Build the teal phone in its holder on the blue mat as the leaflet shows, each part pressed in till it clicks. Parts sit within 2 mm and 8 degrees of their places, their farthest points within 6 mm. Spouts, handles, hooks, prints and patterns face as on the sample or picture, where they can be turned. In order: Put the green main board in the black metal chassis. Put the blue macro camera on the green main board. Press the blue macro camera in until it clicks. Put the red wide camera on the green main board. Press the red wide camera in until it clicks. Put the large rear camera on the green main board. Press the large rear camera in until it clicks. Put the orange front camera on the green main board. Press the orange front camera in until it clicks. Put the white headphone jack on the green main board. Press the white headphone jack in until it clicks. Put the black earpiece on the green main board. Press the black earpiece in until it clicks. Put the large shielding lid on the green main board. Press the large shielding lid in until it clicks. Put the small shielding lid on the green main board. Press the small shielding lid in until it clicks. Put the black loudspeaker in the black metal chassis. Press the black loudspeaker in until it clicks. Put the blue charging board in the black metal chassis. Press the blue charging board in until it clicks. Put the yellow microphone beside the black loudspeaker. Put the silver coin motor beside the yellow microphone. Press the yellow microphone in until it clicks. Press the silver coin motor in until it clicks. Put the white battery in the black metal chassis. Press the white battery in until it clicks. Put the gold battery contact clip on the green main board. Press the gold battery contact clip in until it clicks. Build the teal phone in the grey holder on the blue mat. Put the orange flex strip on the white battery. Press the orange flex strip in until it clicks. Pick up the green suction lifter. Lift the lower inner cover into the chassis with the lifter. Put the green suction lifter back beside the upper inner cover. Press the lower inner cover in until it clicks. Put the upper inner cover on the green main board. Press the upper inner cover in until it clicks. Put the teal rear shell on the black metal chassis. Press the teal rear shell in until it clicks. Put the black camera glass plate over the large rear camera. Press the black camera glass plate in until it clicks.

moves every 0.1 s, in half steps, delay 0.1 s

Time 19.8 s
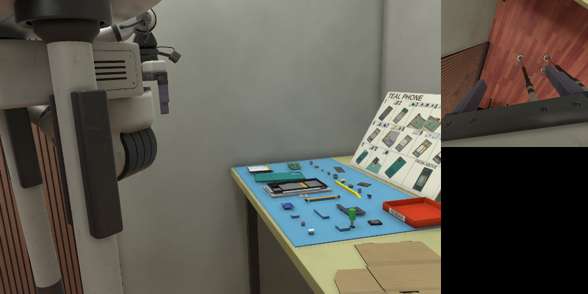C512 R455523486500600500572500431110e381500450

B555530500
B550527499
B544523499
B536519499
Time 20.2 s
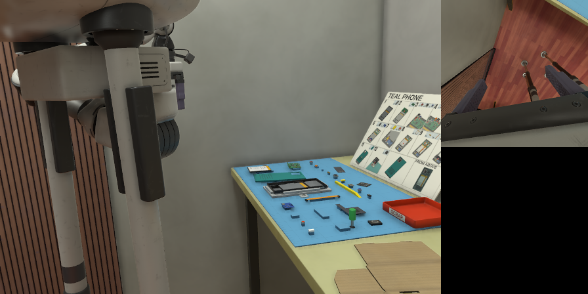C512 R463523514500600500572499431110e389500480

B528515500
B519510500
B509505500
hold
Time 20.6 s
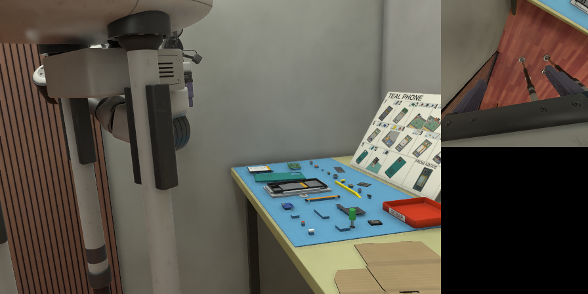C512 R466524525500600500572499431110e392500489

hold
hold
hold
hold
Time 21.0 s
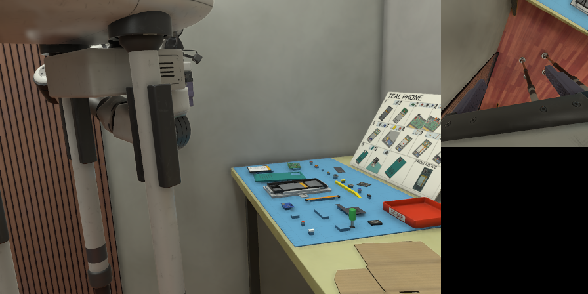C512 R467523525500600500572500431110e392500489

hold
R519510505500506500500e510482502
R542524513500512500460e522468512
R573542522500518500460e537474542
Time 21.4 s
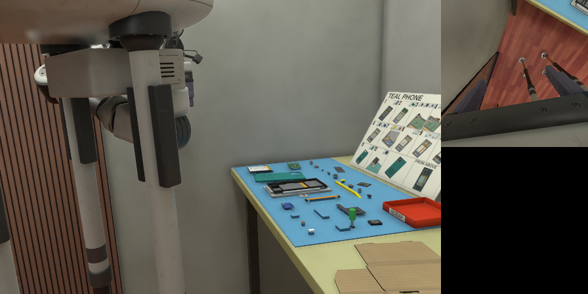C512 R468524526501600500571499430110e393499490

R594554530500524500460e552490573
R605560535500528500500e564500588
R607560533500528500500
R607560533502528499460
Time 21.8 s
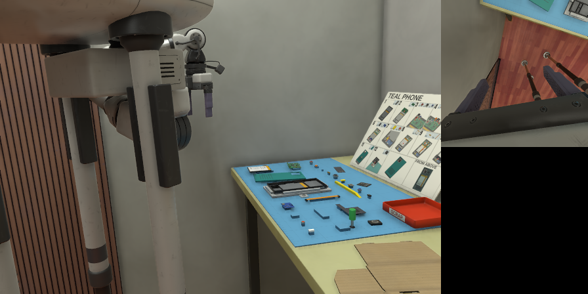C512 R488536532500600499557499418089e407496507

R607560533502528499460
R607560535500528498460e586518575
R607560533500528498460e590520568
R607560533500528498460e593524563
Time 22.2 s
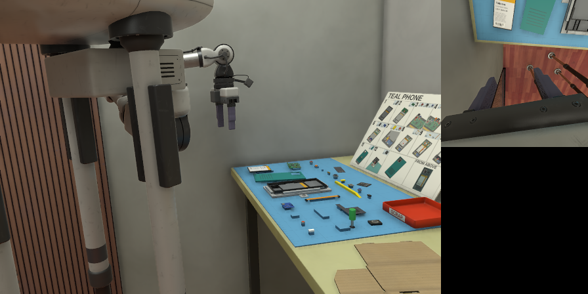C512 R509548539500600499540499408057e424499523

R607560533502528499462
R607560535502528499500
R607562533500528498500
R607562533500528500500e604538537
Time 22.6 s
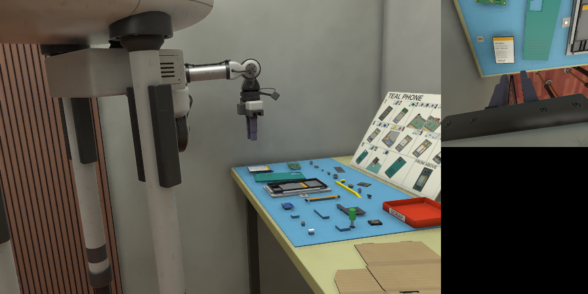C512 R531560546500600499521500402012e445507534

R607560535502528500500e604536528
R609560536502528499500e608536521
R605558535500528498500e604538514
R584550527500522498500
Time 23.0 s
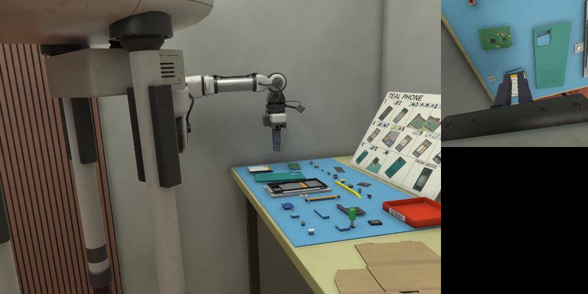C512 R550571552499600499504500400012e461512538

R561534520502516499500
R532518510
hold
R500500502500500500500
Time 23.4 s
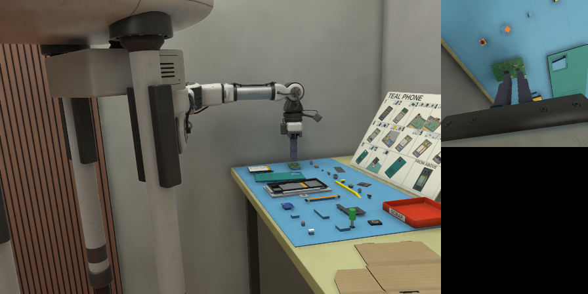C512 R563579556500600500492500400012e475518538

hold
hold
R501516502500498500500
R503528505500494500500
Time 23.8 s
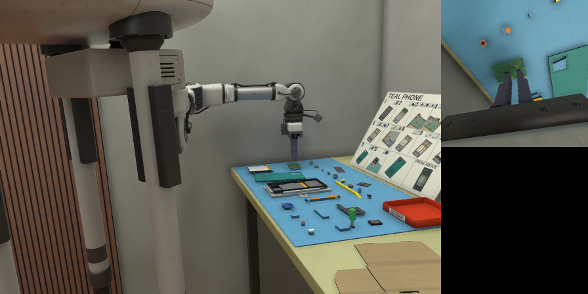C512 R563579556500600500492500400012e475518538

R503532505500494500500
R503524503500496498500
R501518502
R500512502500498500500
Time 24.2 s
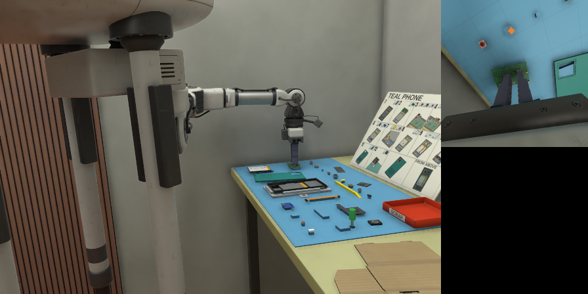C512 R564584557500600500495500400012e476521539

R500506500
hold
hold
R500500500500500500488
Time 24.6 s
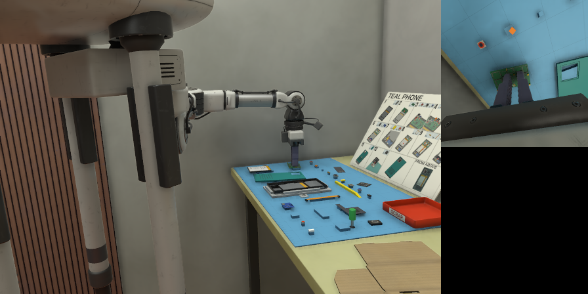C512 R564586557500600500496500400012e476522539

hold
hold
hold
hold
hold
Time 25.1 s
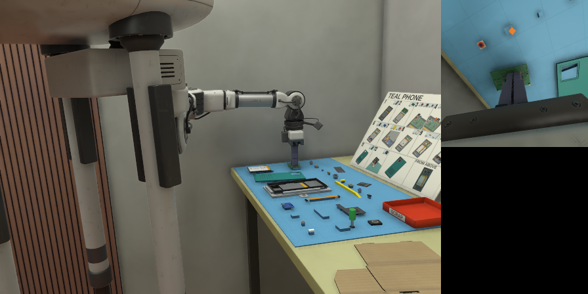C512 R564586557500600500496500400001e476522539

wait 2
R500482500
R499466496e499476498
R501464480500498500500
R501478455500496500500
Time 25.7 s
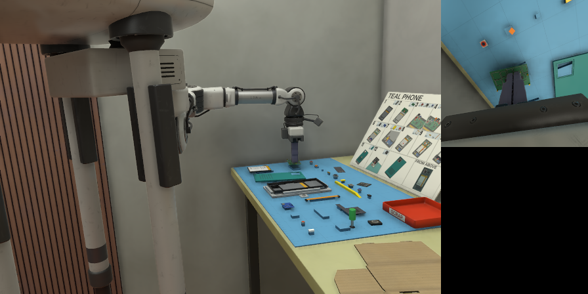C512 R564581556500600500496500400001e476520539

R503486422500492500500
R506488396500490500500e497482497
R505490384500488500500e503482497
R505496382500488500500e509484496
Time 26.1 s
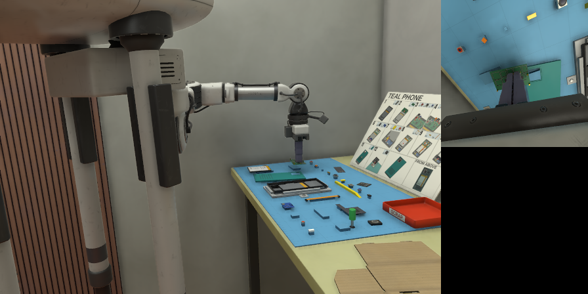C512 R565578536500600501503501400001e475515538

R505500382498488500500e516486496
R507504382498488500500e526488494
R507506382498488500500e534494494
R506510386500490500500e539494493
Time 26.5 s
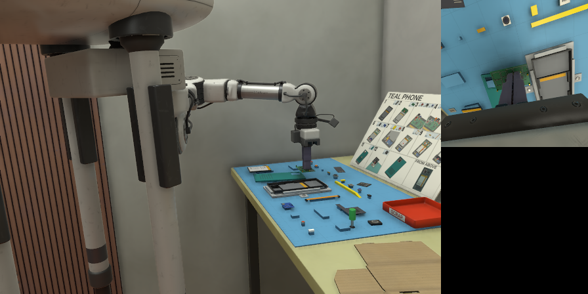C512 R566578515500600500511500401001e478513537

R503510406498492500500e537496493
R502508435498494501500
R502504468
R501502488
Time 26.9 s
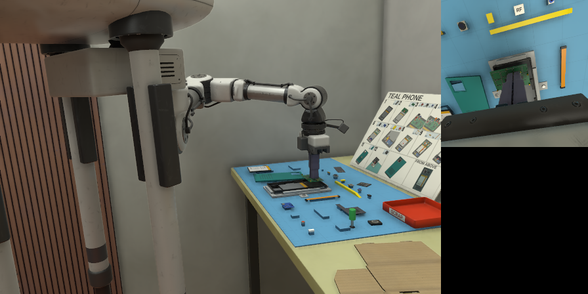C512 R567580498500600500516500401001e485512536

hold
hold
R502504500500500498500
R504510499
R502516499500500498500
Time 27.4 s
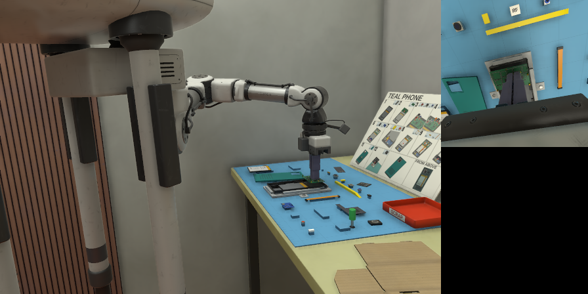C512 R567580498500600500516500401001e486512536

R502518500
R500514502
R500510500
hold
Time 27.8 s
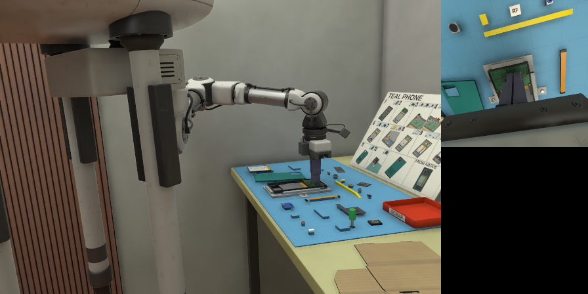C512 R567584498501600500516500401001e486514536

R500502500
hold
hold
R500502500500500500523
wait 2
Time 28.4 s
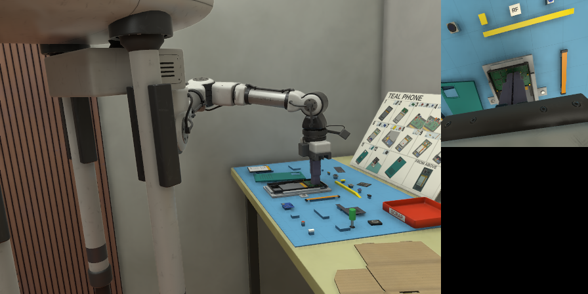C512 R567584497501600500516500401002e486515536

hold
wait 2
R499498504
R496498509500500502500
R493500511
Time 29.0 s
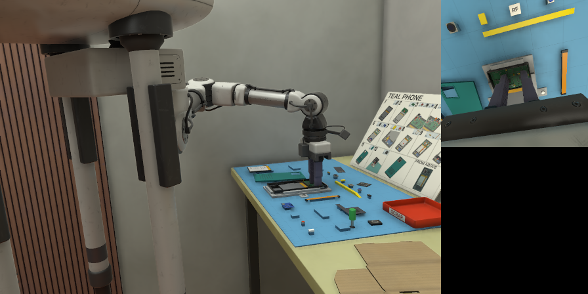C512 R567584498501600500516500401023e486515536

R496504507
hold
R500502500
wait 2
R500516500
R500528500
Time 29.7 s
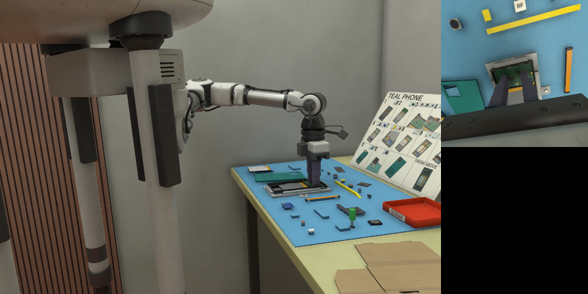C512 R566584499500600500516500401023e485515536

R500536500e504512501
R500538500
R500522500
R500506500
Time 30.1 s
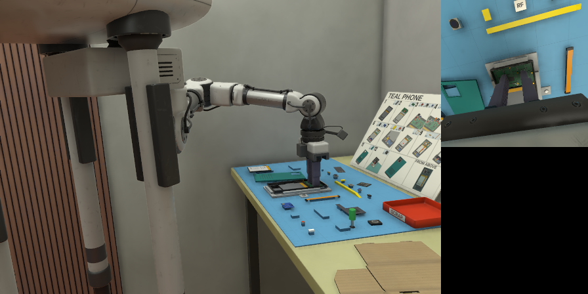C512 R566585499501600500516500401023e485515536

R500504500
hold
hold
R500490500
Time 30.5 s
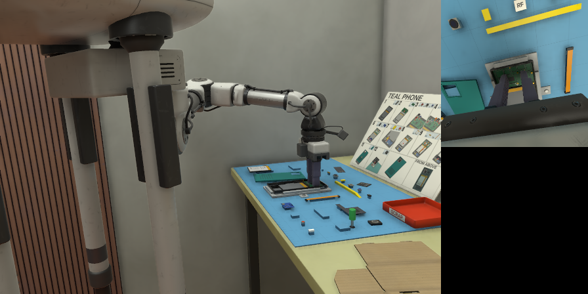C512 R566585499500600500516500401023e485515536

R504480499500500500494
R517476490
R536482478e540484487
R560490466
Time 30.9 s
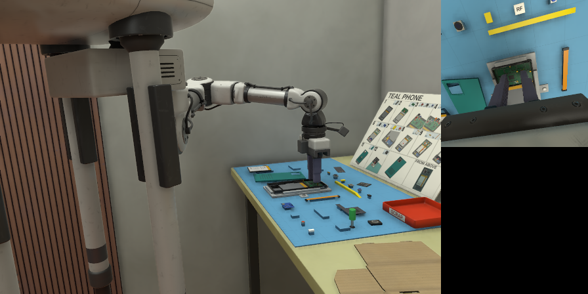C512 R567581499500600500516500401023e486514536

R579492456
R589496450
R587498450e590502461
R570498458
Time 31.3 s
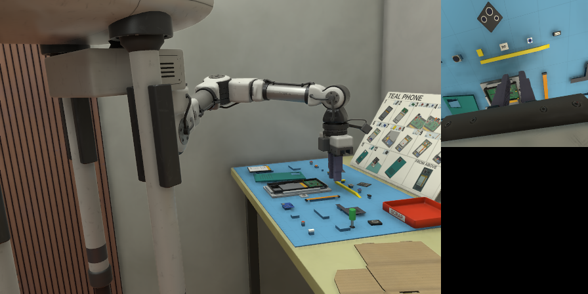C512 R584580489500600500516500401017e506514529

R551496470
R526498486
hold
R502500500
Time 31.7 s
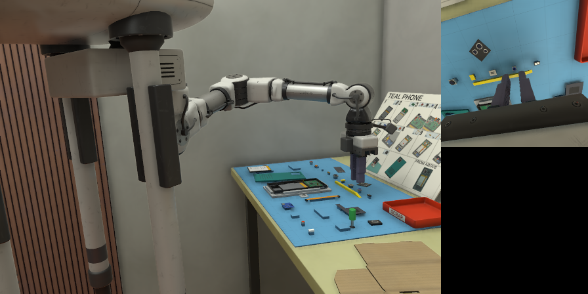C512 R593579484500600500516500401017e513514525

hold
R500502500
R500514500
R500526500
R500530500
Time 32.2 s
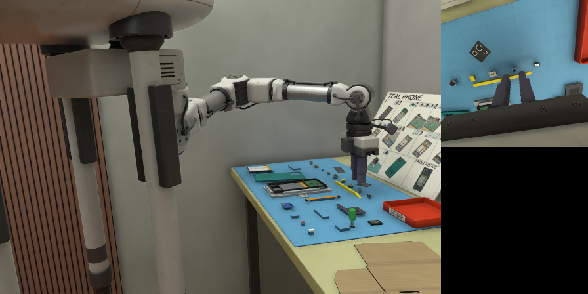C512 R593581484500600500516500401017e513515525

R498524500
R500516500
R500510500
hold
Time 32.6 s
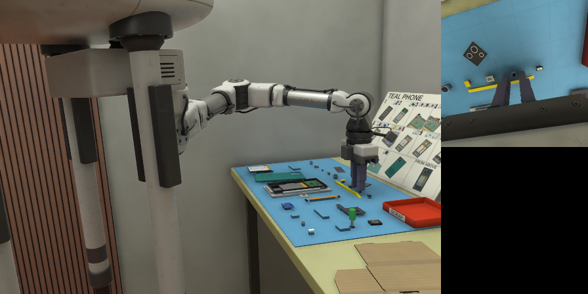C512 R593585484500600500516500401017e514518525

R500502500
R500500500500500500490
hold
hold
hold
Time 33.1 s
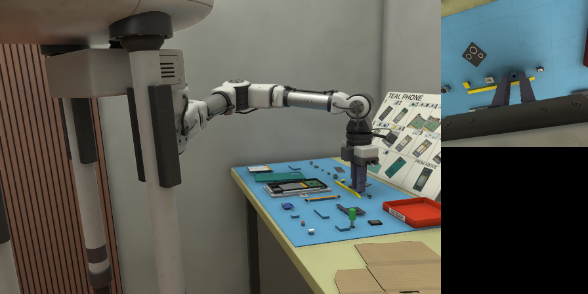C512 R593586484500600500516500401013e514518525

hold
hold
hold
R500500500500500500497
hold
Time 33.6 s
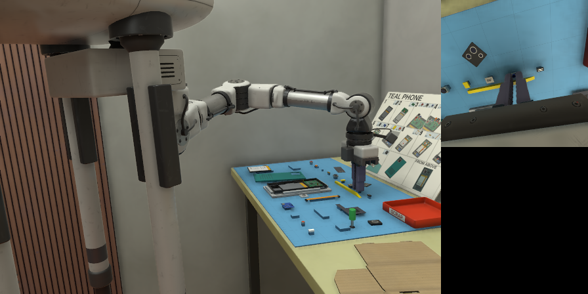C512 R593586484500600500516500401007e514518525

hold
R500484500
R498470501e496480499
R484470513e482476506
R467482525
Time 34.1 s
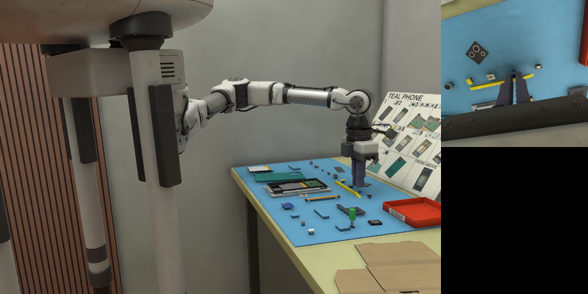C512 R592581485500600500516500401007e512515526

R442490541
R427492554e418492537
R416498561e406488536
R417504559
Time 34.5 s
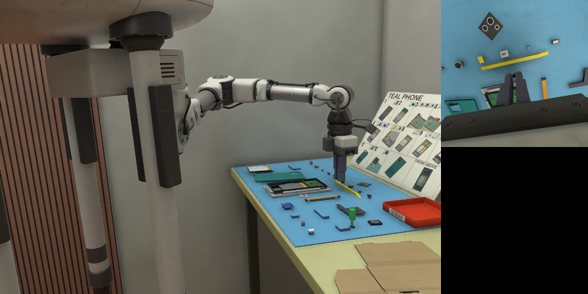C512 R581580493500600500516500401007e502514531

R432508549
R452508533
R475506518
hold
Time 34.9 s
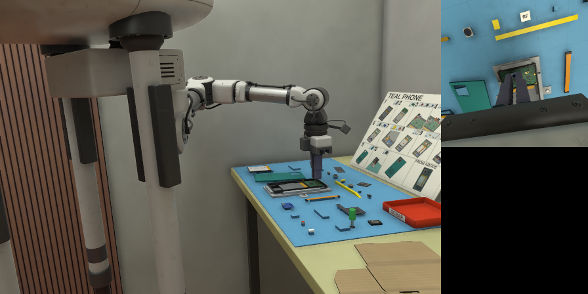C512 R568581502500600500516500401007e486513536

hold
hold
hold
R500508500
R500516500
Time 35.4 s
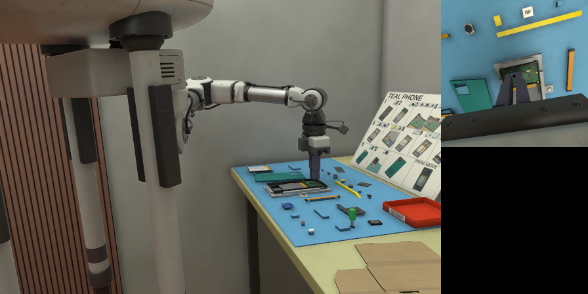C512 R568581502500600500516500401007e485514536

R500516498
R502510499500500500505
hold
R500502500
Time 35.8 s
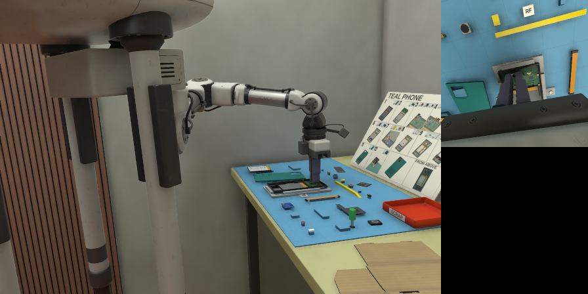C512 R568584502500600500516500401007e485515536

hold
R500500500
R500494500
R500488500
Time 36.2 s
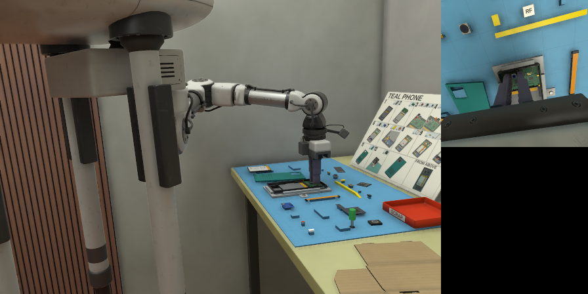C512 R568584502500600500516500401012e485515536

R501488502
R501494502500500500488
R501500502
R501500502
